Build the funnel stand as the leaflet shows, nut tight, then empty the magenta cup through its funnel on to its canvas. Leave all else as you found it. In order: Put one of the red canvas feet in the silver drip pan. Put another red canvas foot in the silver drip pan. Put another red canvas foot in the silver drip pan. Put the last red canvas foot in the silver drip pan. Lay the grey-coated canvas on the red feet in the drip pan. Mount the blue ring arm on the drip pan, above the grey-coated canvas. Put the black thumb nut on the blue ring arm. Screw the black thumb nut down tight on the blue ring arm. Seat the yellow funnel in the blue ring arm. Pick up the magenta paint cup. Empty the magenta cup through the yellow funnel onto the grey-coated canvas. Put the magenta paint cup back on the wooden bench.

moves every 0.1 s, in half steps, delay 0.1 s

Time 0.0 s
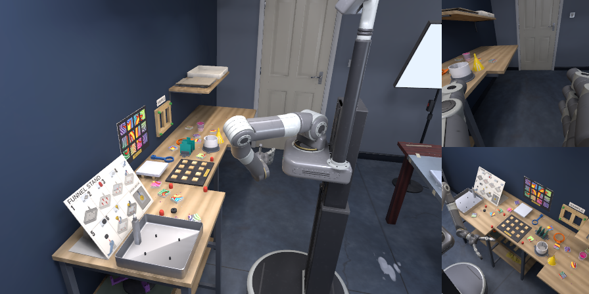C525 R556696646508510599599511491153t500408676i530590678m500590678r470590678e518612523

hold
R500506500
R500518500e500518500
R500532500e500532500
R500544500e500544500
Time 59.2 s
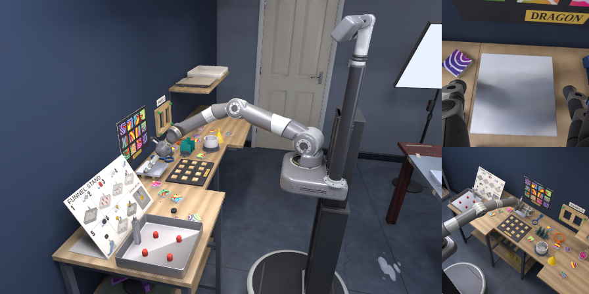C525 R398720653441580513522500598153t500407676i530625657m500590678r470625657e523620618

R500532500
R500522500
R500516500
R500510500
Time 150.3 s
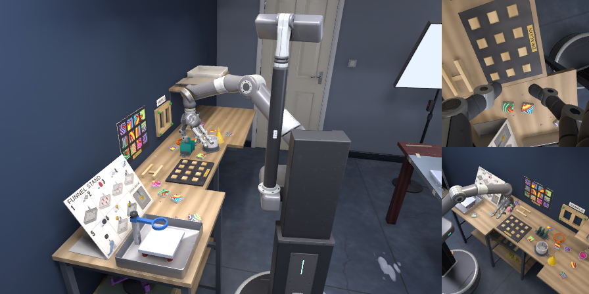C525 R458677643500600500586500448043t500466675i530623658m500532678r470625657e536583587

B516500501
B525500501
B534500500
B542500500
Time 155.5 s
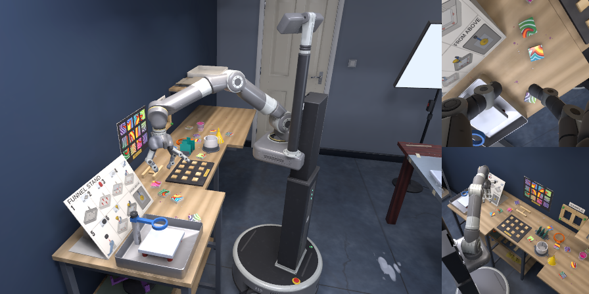C525 R430677568500600500584500554043t500466675i530623658m500532678r470625657e515583613

hold
hold
R505496512502498502500t500491500m500509500
R512492529502496504500t500485500m500515500
R522486550503494508500m500513500
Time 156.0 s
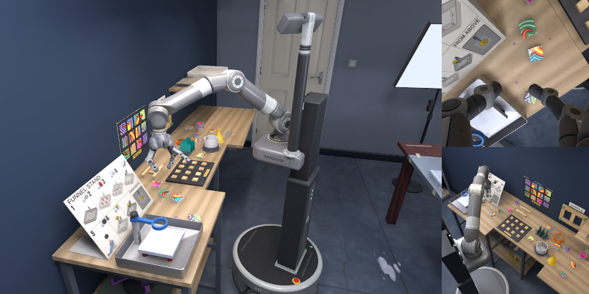C525 R431677569500600500584500554046t500465675i530623658m500534678r470625657e515582613

R530486571505492512500
R536490590509490515500
R543494602509488517500
R545500606509488517500
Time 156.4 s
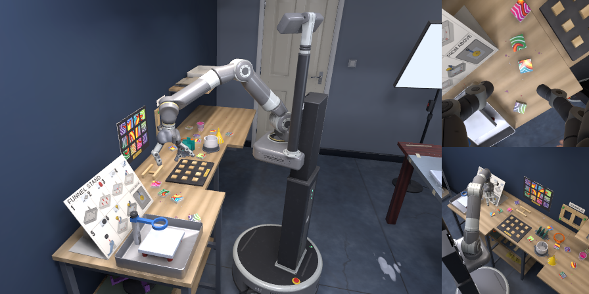C525 R436675584490599504580506559071t500452675i530623658m500546678r470625657e526569621

R545504608511488517500
R545508606511488517500
R545508606511488517500
R545508606509488517500
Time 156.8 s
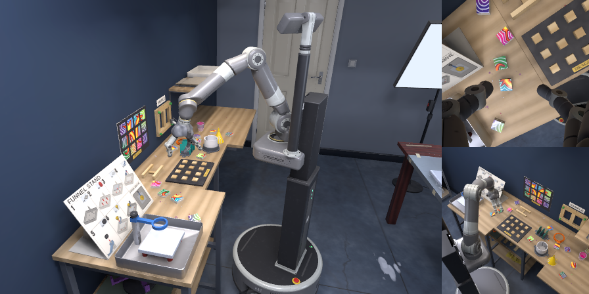C525 R446676608475597508573513568072t500451675i530623658m500546678r470625657e542557630

R545510608509488517500
R545510608511488517500
R543510606511488517500
R539508608509488515500
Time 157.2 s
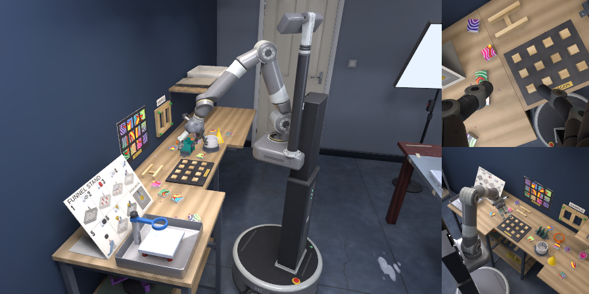C525 R455678632461591512563517576072t500451675i530623658m500546678r470625657e556550636

R531510609509488515500
R520510612511488517500
R510510609509488517500
R505506603507490515500
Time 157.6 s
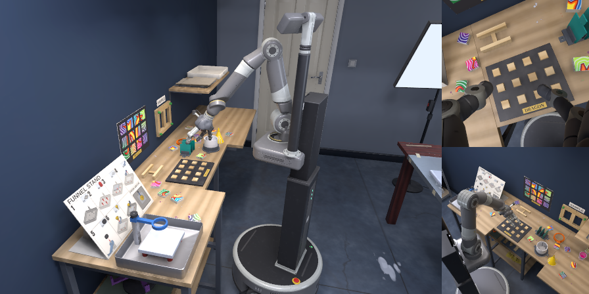C525 R462680657448585513553519583072t500451675i530623658m500546678r470625657e563548640

R501504600507492513500
R505504601509492513500
R515506606509492515500
R528506611507490515500
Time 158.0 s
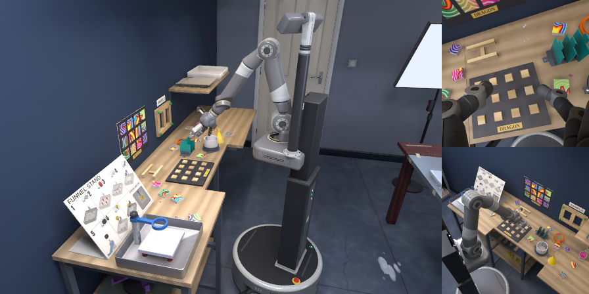C525 R462682679439578513544520588072t500451675i530623658m500546678r470625657e560549646

R540506612507490517500
R551508605509490517500
R562510596509490517500
R571510588509490517500
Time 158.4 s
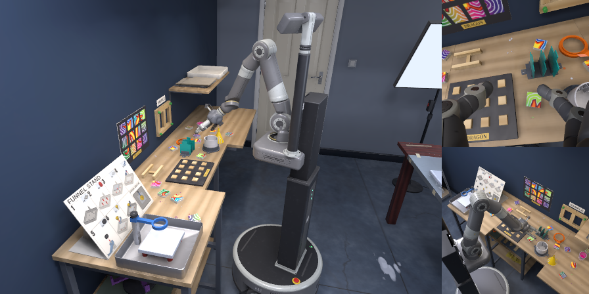C525 R471683703429569511534520592072t500451675i530623658m500546678r470625657e556552657

R577510585508488519500e482526567
R577510585508486519500e481534579
R571512587508486519500
R562512596508488519500
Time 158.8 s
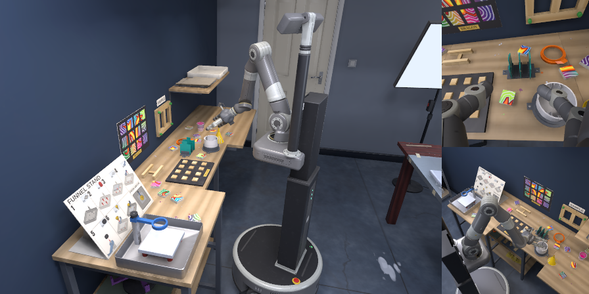C525 R487685723419559508522517596072t500451675i530623658m500546678r470625657e553558672

R553514603508488519500
R545518604508486519500
R541522604508486519500e515576606
R541530604508488519500e523584602
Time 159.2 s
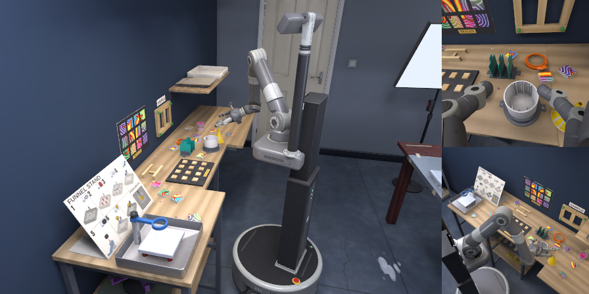C525 R499688745411546502510513599072t500451675i530623658m500546678r470625657e553570695

R539540600508490519500e533594601
R536556590508490519500e540604596
R531572579510488519500e544618590
R523578562508490519500e542618574
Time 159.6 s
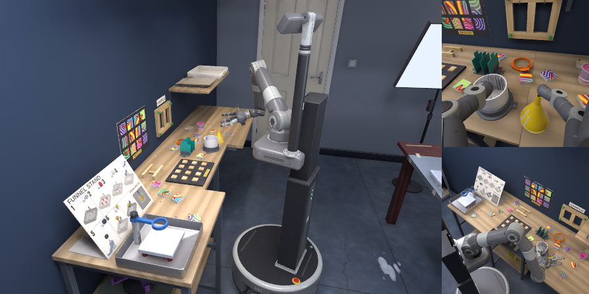C525 R507697767406533495498508600072t500451675i530623658m500546678r470625657e560591718

R516576544507492515500
R510564527507494511500
R503546514505498508500
R501528506502500504500
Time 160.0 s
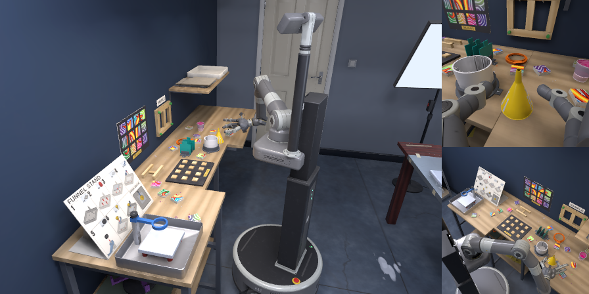C525 R511713778403523489489501599072t500451675i530623658m500546678r470625657e568616731

hold
hold
hold
hold
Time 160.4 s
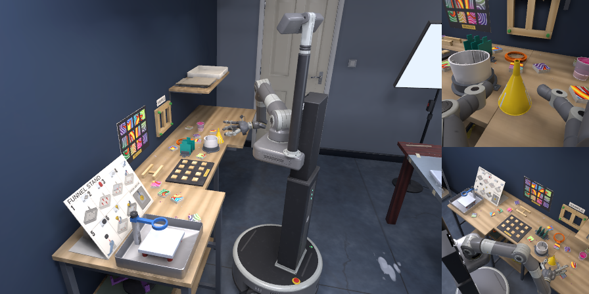C525 R512717778403521489488500599072t500451675i530623658m500546678r470625657e569620733

hold
R498500500
hold
R498500500
hold
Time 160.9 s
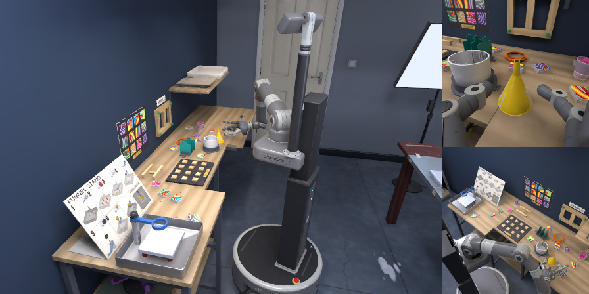C525 R511717778403521489489500599072t500451675i530623658m500546678r470625657e569620733

hold
R494504499t500503500m500497500
R488508501t500505500i500501499m500493499r500498502
R480516500t500503500m500498500r500500501
R472524498t500506500i500500499m500492499r500498502
